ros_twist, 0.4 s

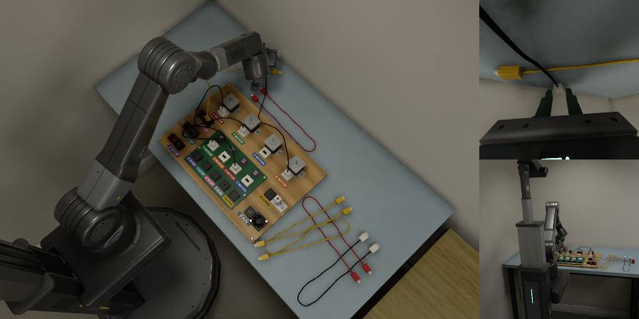R 815 162 25, 56 48 -68, -65 76 0, 26. Base. Camera 230 -498 1237, 20 32 -93, 74 -67 -7

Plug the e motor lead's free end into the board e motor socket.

twist: {linear: {x: 0.002, y: 0.001, z: -0.014}, angular: {x: 0.00, y: 0.00, z: 0.00}}
gripper: {position: 0.026}
cmd_vel: {linear: {x: 0.000, y: 0.000}, angular: {z: 0.000}}
